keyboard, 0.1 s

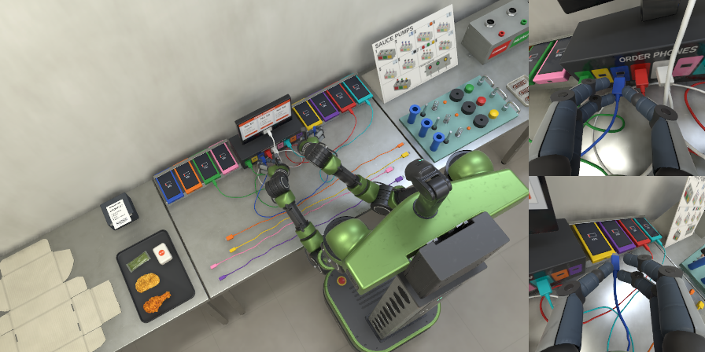R 47 1687 1008, 24 49 84, 92 -39 -4, 8, tips 0 -14 146, 12 17 146, -12 6 142. L -170 1785 924, -53 52 67, 85 30 44, 12, tips 0 16 147, 12 -18 146, -12 -9 143. Base. Camera 2608, -9 90 43, 100 10 0

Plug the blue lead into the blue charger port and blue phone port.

R> x8 L> a1 w1 x12
